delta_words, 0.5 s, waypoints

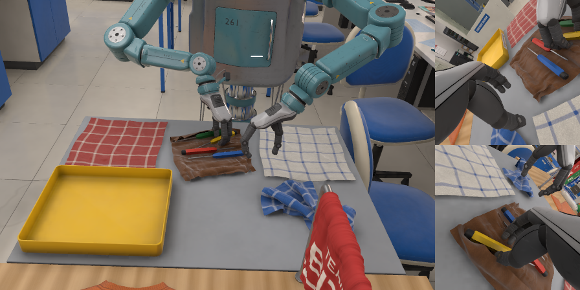R 40 666 1023, 0 100 1, 45 0 -89, 26, tips 15 26 125, 21 68 125, 4 67 125. L 145 602 867, -2 99 -15, 97 6 25, 61, tips 15 -9 124, 21 -85 125, 4 -85 125. Base. Camera 685, 3 56 83, 100 -5 0

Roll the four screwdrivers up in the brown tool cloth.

R left 1 down 4 tipaway 0 close 2t501502500i500499500m500498500 L right 0 open 1t500500500i500500500m500500500 B500501500
